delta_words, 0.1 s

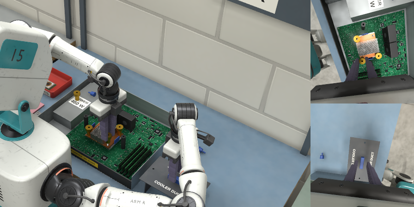R 148 1184 1007, 0 100 0, -56 0 -83, 35. L -79 1199 1181, 0 100 0, 63 0 78, 24. Base. Camera 1265, 5 66 75, 100 -7 0

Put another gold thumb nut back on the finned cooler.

R right 0 tipaway 0 L left 1 up 1 away 1 cw 1 close 24 B500500500
